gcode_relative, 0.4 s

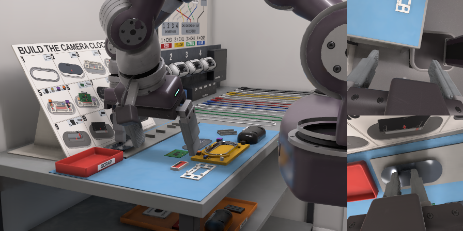R 565 -216 820, 0 0 -100, -10 -99 0, 22. L 336 77 900, -5 -50 -87, -99 11 -1, 94. Base. Camera 71 734 1089, 35 -92 -20, -93 -35 0

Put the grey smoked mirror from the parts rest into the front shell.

T1 G91 G1 X0.0 Y-1.6 Z-8.2
